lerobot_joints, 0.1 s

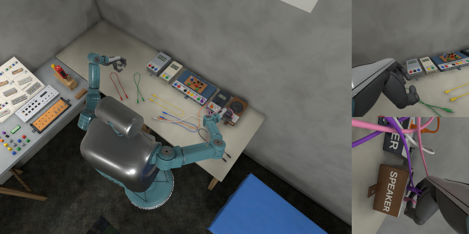R joints 68 49 -99 81 -7 -67 51, 597 -465 84, 24 -85 -47, 97 20 14, 0, tips 16 37 107, 18 57 110, 7 45 63. L joints 41 33 13 94 58 -100 13, 524 355 265, -1 -50 -87, -100 2 0, 9, tips 17 -30 106, 18 -64 108, 6 -43 74. Torso joints 374. Base. Camera -187 -461 1527, 38 22 -90, 45 -89 -3
{"right_j1.pos": 68.5, "right_j2.pos": 49.0, "right_j3.pos": -99.1, "right_j4.pos": 81.1, "right_j5.pos": -7.3, "right_j6.pos": -67.2, "right_j7.pos": 51.1, "right_grip.pos": 0, "right_thumb_x.pos": 15.7, "right_thumb_y.pos": 37.0, "right_thumb_z.pos": 107.0, "right_index_x.pos": 18.4, "right_index_y.pos": 56.6, "right_index_z.pos": 109.7, "right_middle_x.pos": 6.6, "right_middle_y.pos": 44.9, "right_middle_z.pos": 62.7, "left_j1.pos": 41.3, "left_j2.pos": 33.4, "left_j3.pos": 12.8, "left_j4.pos": 94.3, "left_j5.pos": 58.1, "left_j6.pos": -99.6, "left_j7.pos": 13.2, "left_grip.pos": 10, "left_thumb_x.pos": 17.4, "left_thumb_y.pos": -29.6, "left_thumb_z.pos": 106.0, "left_index_x.pos": 17.6, "left_index_y.pos": -64.2, "left_index_z.pos": 107.5, "left_middle_x.pos": 6.4, "left_middle_y.pos": -43.2, "left_middle_z.pos": 73.7, "t1.pos": 373.9, "forward.pos": 0.0, "left.pos": 0.0, "turn_left.pos": 0.0}

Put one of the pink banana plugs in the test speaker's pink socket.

{"right_j1.pos": 68.4, "right_j2.pos": 49.2, "right_j3.pos": -99.1, "right_j4.pos": 81.6, "right_j5.pos": -7.3, "right_j6.pos": -67.5, "right_j7.pos": 51.1, "right_grip.pos": 0, "right_thumb_x.pos": 18.2, "right_thumb_y.pos": 38.5, "right_thumb_z.pos": 104.5, "right_index_x.pos": 18.9, "right_index_y.pos": 55.1, "right_index_z.pos": 105.1, "right_middle_x.pos": 6.6, "right_middle_y.pos": 43.8, "right_middle_z.pos": 70.3, "left_j1.pos": 41.2, "left_j2.pos": 33.4, "left_j3.pos": 12.9, "left_j4.pos": 94.4, "left_j5.pos": 58.1, "left_j6.pos": -99.6, "left_j7.pos": 13.2, "left_grip.pos": 10, "left_thumb_x.pos": 17.4, "left_thumb_y.pos": -29.4, "left_thumb_z.pos": 106.0, "left_index_x.pos": 17.5, "left_index_y.pos": -63.9, "left_index_z.pos": 107.5, "left_middle_x.pos": 6.3, "left_middle_y.pos": -43.3, "left_middle_z.pos": 73.9, "t1.pos": 373.9, "forward.pos": 0.0, "left.pos": -0.2, "turn_left.pos": 0.0}
